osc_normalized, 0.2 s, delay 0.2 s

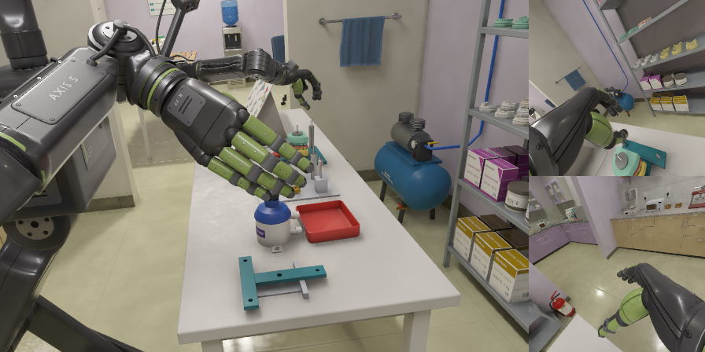R 418 -344 328, 73 18 -66, 24 -97 0, 96, tips 15 -12 123, 21 106 124, 4 106 125, -13 107 122, -28 104 102. L 631 389 204, 42 12 -90, -71 -58 -41, 34, tips 15 -22 124, 24 -71 125, 6 -71 125, -10 -40 66, -21 -39 59. Base. Camera 355 -784 497, 9 91 -41, 99 -13 -6

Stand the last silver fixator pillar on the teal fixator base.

[0.002, -0.002, -0.001, 0.000, 0.000, 0.000, -1.00, 0.000, 0.000, 0.000, 0.000, 0.000, 0.000, 0.000, 0.000, 0.000, 0.000, 0.000, 0.000, 0.000, 0.000, 0.000, -0.038, -0.244, -0.076, -0.083, 0.208, 0.013, 0.29, 0.000, 0.000, 0.000, 0.000, 0.000, 0.000, 0.000, 0.000, 0.000, 0.000, 0.000, 0.000, 0.000, 0.000, 0.000, 0.000, 0.000, 0.000]
